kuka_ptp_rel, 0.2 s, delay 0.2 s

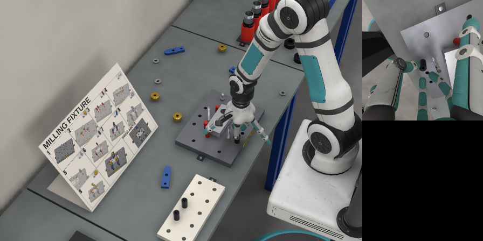R joints 23 23 138 0 19 55, 378 -136 87, 0 0 -100, 21 -98 0, 30, tips 0 -23 146, 108 -36 133, 13 18 147, -14 19 146, -108 -35 133. Torso joints 772. Base. Camera 25 975 1497, 30 -58 -76, -90 -44 -2

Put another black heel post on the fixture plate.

PTP_REL {A1 -5.97, A2 -4.96, A3 1.99, A4 0.23, A5 2.91, A6 -1.81}
GRIP(30.6)
